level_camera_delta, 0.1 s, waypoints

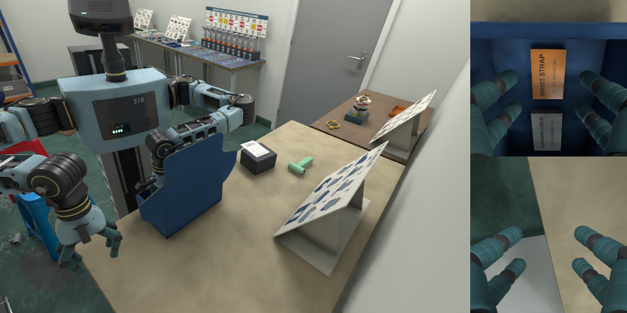R -277 514 311, 7 99 -8, 79 0 62, 49, tips 19 -33 131, 19 32 131, -19 33 131, -19 -32 131. L -181 594 559, 0 100 -1, -74 0 67, 57, tips 19 36 131, 19 -37 131, -19 -37 131, -19 36 131. Base. Camera 1460, 4 58 81, 100 -7 0

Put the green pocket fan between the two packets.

R500500500500500500500t500500500i500500500m500500500r500500500 L509435510501500500502t500501500i500500500m500500500r500501500 B500500500
